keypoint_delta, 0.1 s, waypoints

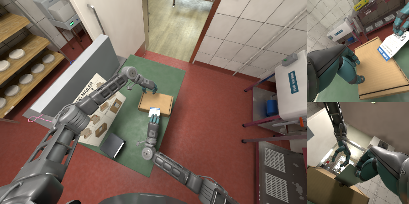R 3 670 191, 18 39 90, 8 -92 39, 0, tips 14 42 122, 21 51 125, 4 52 125, -12 48 122. L -28 659 371, 3 100 1, -100 3 5, 40, tips 15 -19 125, 21 -74 125, 4 -74 125, -13 -75 122. Base. Head 5 66. Camera 1663, 0 91 41, 100 0 0

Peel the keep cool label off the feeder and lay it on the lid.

R511453535500492503500492502t504521490i498483492m501490495r500500500 L488500507496501502505500499t499500500i500500500m499502500r499500500 B500500500 E497500
